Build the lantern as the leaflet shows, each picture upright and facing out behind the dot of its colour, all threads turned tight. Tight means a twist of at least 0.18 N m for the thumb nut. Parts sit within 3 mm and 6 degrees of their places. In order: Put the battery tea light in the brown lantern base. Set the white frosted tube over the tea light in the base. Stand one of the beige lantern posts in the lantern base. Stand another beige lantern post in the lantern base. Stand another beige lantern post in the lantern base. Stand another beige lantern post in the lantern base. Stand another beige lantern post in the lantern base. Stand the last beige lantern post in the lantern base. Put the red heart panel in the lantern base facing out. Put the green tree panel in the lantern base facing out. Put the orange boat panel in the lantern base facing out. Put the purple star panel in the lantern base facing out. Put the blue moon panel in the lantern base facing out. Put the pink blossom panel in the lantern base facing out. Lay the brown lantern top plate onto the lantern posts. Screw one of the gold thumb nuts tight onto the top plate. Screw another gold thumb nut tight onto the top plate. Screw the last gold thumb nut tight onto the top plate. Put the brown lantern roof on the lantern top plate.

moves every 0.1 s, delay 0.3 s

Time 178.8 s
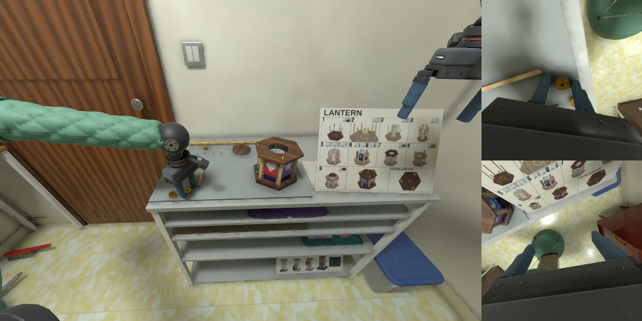C535 R609533338500600500599500483110e689518249 L453607352500600500452500412042e335524319

hold
hold
hold
L499498499
L499492499500499500495
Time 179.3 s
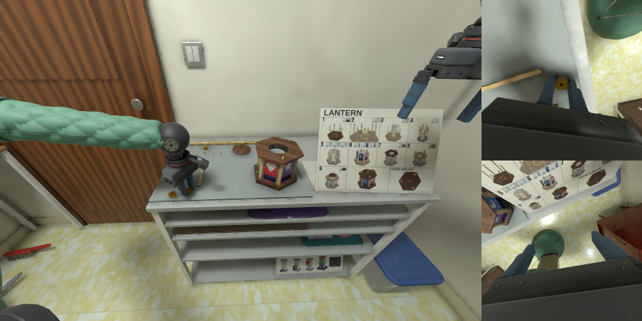C535 R609533338500600500599500483110e689518249 L453607352500600500452500412026e335524319

L502484501
L515477507500498499500
L529472513500497500500
L539471518500496500500e539469533
L546471521500496500500e545468535
L546472522501496500500e546473533
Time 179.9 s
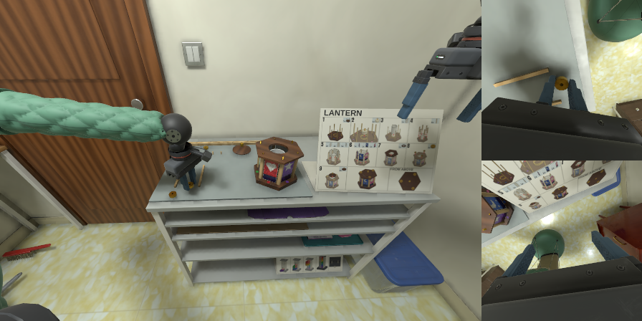C535 R609533338500600500599500483110e689518249 L460598356500600500455500411025e340518324

L545472521501496500500e546476530
L545472521500496499500e546478528
L546472522500496499500e547480526
L545472522501496499500e547482523
L544473521501496500500e546485521
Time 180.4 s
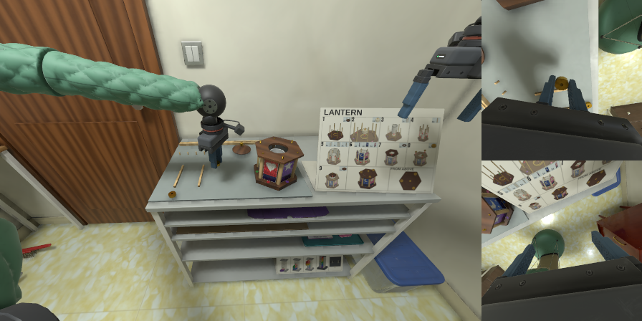C535 R609533338500600500599500483110e688518249 L485583368499600500462499408025e364502340

L541475519500496500500e544488519
L536478517500496499500e539490515
L531480515501497499500
L526482513501498500500
L520486509500498500500
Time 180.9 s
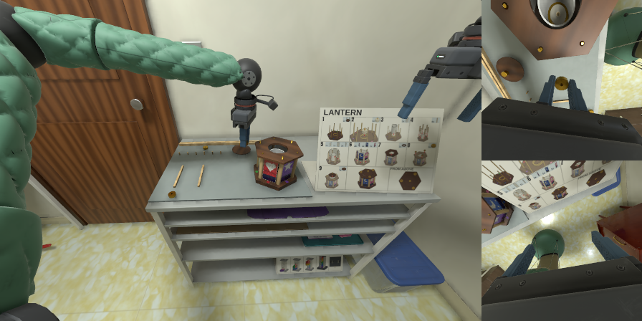C535 R609533338500600500599500483110e688518249 L508569379500600500469499405025e387492349

L516489507500498499500
L509494505
L503499502
hold
L499499499
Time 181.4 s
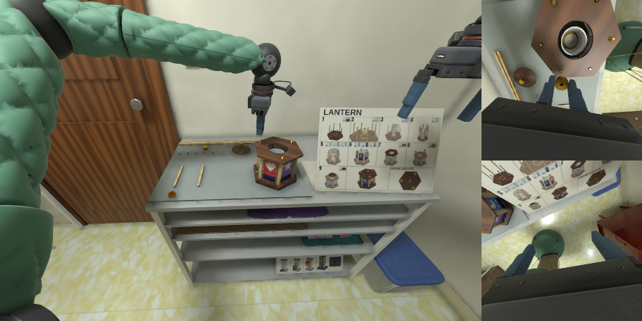C535 R608533338500600500599500483110e688517249 L519563384500600500472500404025e398489352

hold
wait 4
L498498499
hold
L498499499
hold
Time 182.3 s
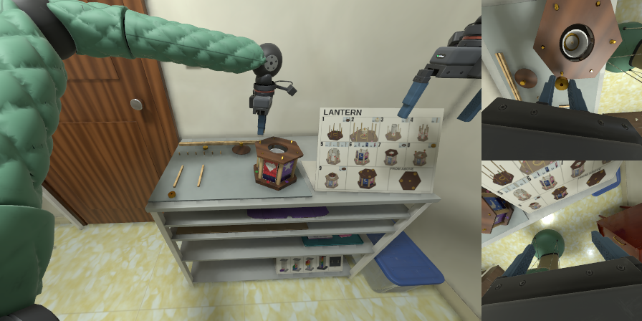C535 R609533338500600500599500483110e688517249 L520564384500600500472500404025e398490352

hold
L499506498
L499513498
L499514499e506506506
L499512499
L499508499
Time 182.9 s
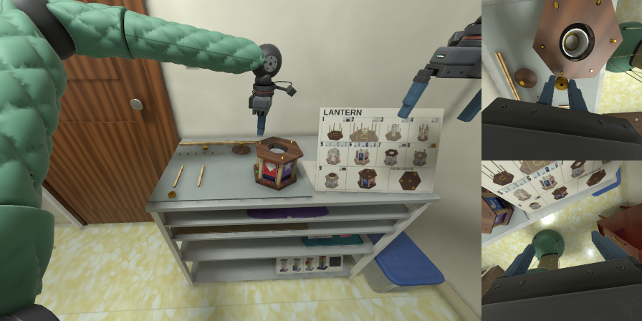C535 R609533338500600500599500483110e688517249 L519566384500600500472500404025e398491353

L499505499
L499503499
L499503499
hold
hold
